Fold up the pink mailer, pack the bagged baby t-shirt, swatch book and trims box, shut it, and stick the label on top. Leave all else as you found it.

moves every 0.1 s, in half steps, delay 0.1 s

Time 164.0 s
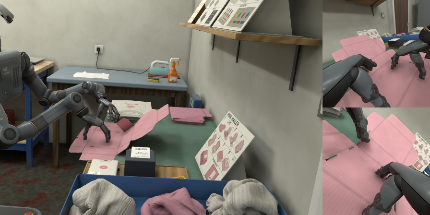C515 R430654653504600500600496502096t518491622i529606623m506607625r482607621e346636588 L433644689498586449416526547096t517513622i529394623m506393625r482393621e334634754

L485502490507510487500i500499500
Li500501500
L500502500
hold
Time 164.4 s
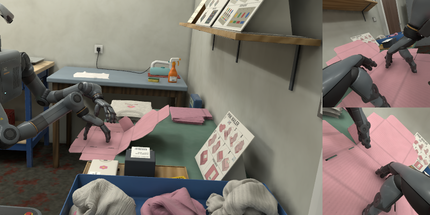C515 R430654653504600500600496502096t518491622i529606623m506607625r482607621e346636589 L430644687503588453421531554096t517513622i529394623m506393624r482393621e332634755

hold
Rt499501500
L502500499
Rm500496500
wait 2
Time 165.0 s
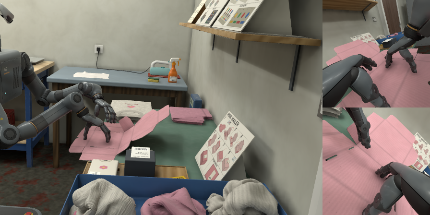C515 R430654653504600500600496502096t517491622i529606623m506607625r482607621e346636589 L430644687502588453421531554096t517513622i529394623m506393624r482393621e332634755

hold
hold
Rm500496502
hold
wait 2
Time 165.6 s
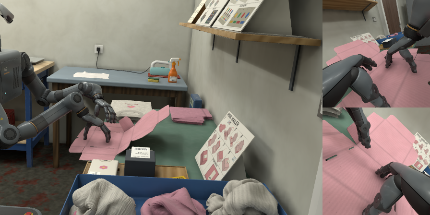C515 R430654653504600500600496502096t517491622i529606623m506607625r482607621e346636589 L430644687502588453421531554096t517513622i529394623m506393624r482393621e332634755

hold
Rt500501500
hold
hold
Rm500495501
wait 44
Rm500496501
hold
hold
hold
hold
hold
hold
hold
hold
hold
hold
hold
hold
hold
hold
L504500500504506500500
L507498501509514500500
L511496503516524501500
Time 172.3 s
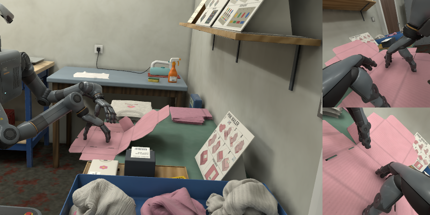C515 R430654653504600500600496502096t517491622i529606623m506607625r482607621e346637589 L431644687501589455423529557096t517513622i529394623m506393624r482393621e333633755

L515494508523532501500
L520492508528538501500
L519492506530540500500
L519490506531542499500
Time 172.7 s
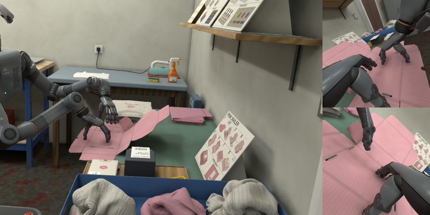C515 R430654653504600500600496502096t517491622i529606623m506607625r482607621e346636589 L434643689491596473441517579096t517513622i529394623m506393624r482393621e345626757

L517492507531542499500
Rm500495501 L519492506529540498500
L523494506529540498500
L528498506530540500500
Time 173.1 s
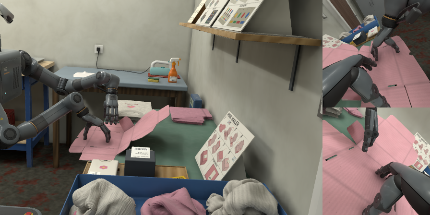C515 R430654653504600500600496502096t517491622i529606623m506607625r482607621e346636589 L437641692487599499469497595096t517513622i529394623m506393624r482393621e360615754

L531500506530542500500
L532500506530540500500
L534502505527538499500
L542506503521530498500
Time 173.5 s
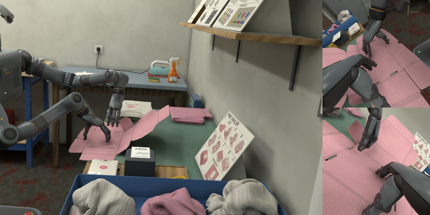C515 R430654653504600500600496502096t517491622i529606623m506607624r482607621e346636589 L444641694491597524499476597096t517513622i529394623m506393624r482393621e372604745

L548510502515520499500
L553512502
L552514500502502499500
L540512499
